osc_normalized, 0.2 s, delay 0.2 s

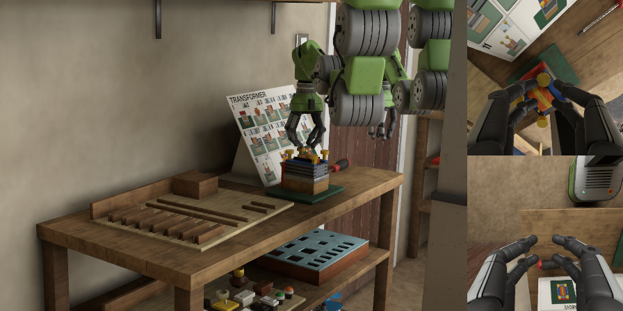R 332 -504 135, 0 0 -100, 0 100 0, 22, tips 18 -19 147, 18 19 147, -18 19 147, -18 -19 146. L 432 -181 146, -1 0 -100, -63 -78 0, 23, tips 19 20 146, 18 -20 146, -18 -19 147, -18 19 147. Base. Camera -513 1476 536, 57 -79 -22, -81 -59 2

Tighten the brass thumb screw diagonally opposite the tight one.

[0.000, 0.000, 0.000, 0.000, 0.000, 0.000, 0.64, 0.000, 0.000, 0.000, 0.000, 0.000, 0.000, 0.000, 0.000, 0.000, 0.000, 0.000, 0.000, -0.002, 0.004, -0.013, 0.000, 0.000, 0.000, 0.63, 0.000, 0.000, 0.000, 0.000, 0.000, 0.000, 0.000, 0.000, 0.000, 0.000, 0.000, 0.000, 0.000, 0.000, 0.000]
